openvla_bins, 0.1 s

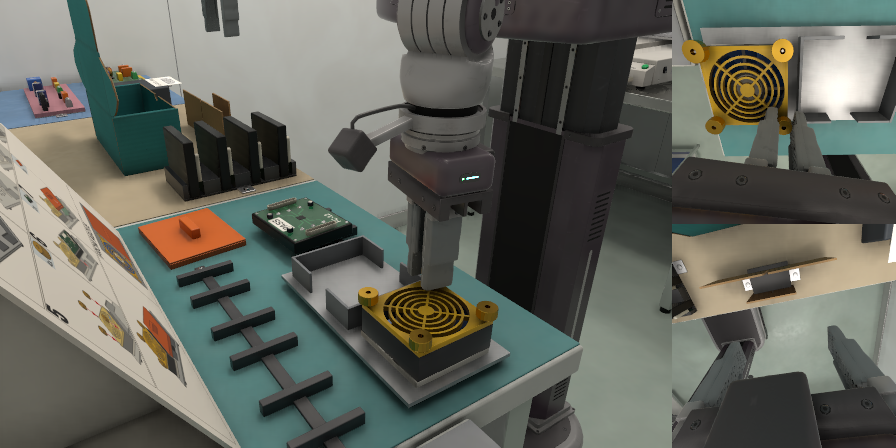R -222 -382 1031, 2 89 45, -52 -37 77, 94. L 88 41 497, 1 90 45, -34 -41 84, 17. Base. Camera 1173, -2 -90 -45

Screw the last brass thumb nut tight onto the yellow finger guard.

128 128 128 128 128 128 255 128 128 128 129 169 148 27 128 128 128
